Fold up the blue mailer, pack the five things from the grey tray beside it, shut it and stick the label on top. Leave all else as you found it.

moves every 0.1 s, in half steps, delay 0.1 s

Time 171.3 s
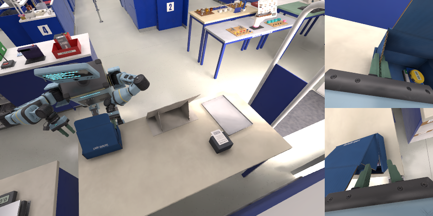C549 R335716383539587471411527463040e237685398 L401727399531530410405500468002e452679471

hold
hold
R480494505502500500460 L494498498
R461484514510500495500
R453480514531498482500
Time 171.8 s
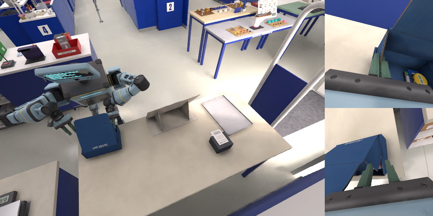C549 R333715384540586468411527463025e238684397 L401727399530530410405499468002e451679470

R456478510552496469526 L498498500498502500500
R472482503562496463500 L498502500498504498500
R490484503564496463500e465540518 L500504500498504498500
R504488504564496463500e480536509 L500504500500504498500
R512490505564496461500e492538502 L500504502500506498500
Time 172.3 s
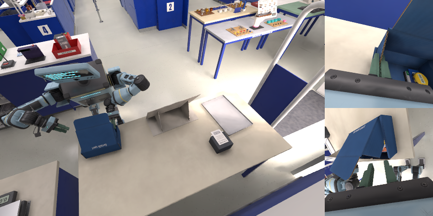C549 R326709386565575512426566484034e223693404 L401727399528529409404500471002e451680471

R516492505564496461500e498542498 L500504502e502492506
R518490503564494463500 L500506502500506500500e492480504
R520490503564494463500 L498504500500506498500e476452499
R520490501564496461500 L500504502e462430496
R518490499564496461500 L504502502e470450498
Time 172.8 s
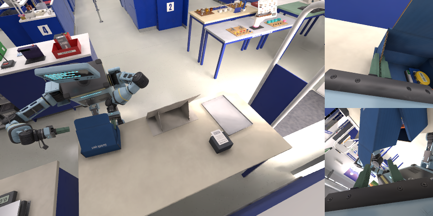C549 R330707387582530548453584528044e223704403 L400728400524529407403502476002e450674472

R518490497564494461500
R520488495564494461500 L502500500
R516490491560496465500 L502500500498500500500
R508494496537498478500
hold
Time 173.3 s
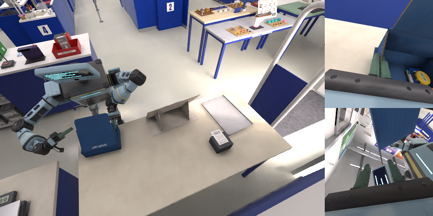C549 R335705385581472552478567571044e228721402 L401728400524529407403503476002e446667471

R502498502
hold
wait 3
R502500502
hold
hold
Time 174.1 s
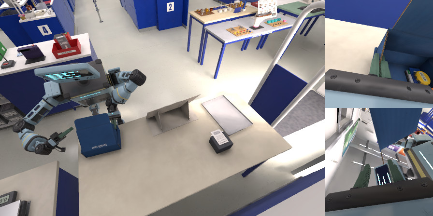C549 R335705385580470551479566572044e228722402 L401728400524529407403503476002e446668471

hold
R515494517500502500488
R532486534500504500500
R536484540500504500500
R532486536500506500500
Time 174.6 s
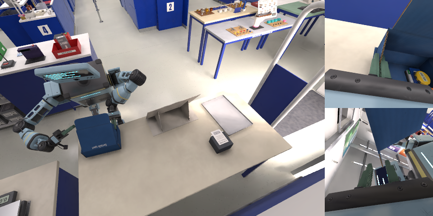C549 R339703390581470550480566573032e228723402 L401728400524529407403503476002e446668471

R519490521
hold
R500500500
R500500500500500500468
hold
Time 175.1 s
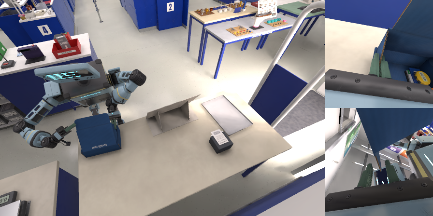C549 R343701394582470548482566573031e229723402 L401728400524529407403503476002e446668471

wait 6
R498498498
hold
hold
L500500500
hold
L500500500500502500532
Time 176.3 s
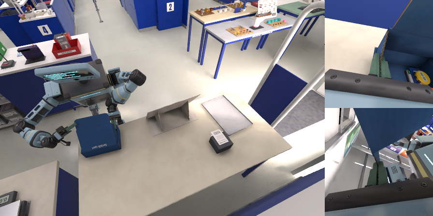C549 R343701394582470548481566573002e229723402 L401728400524529407403502475002e446667471

hold
hold
hold
hold
hold
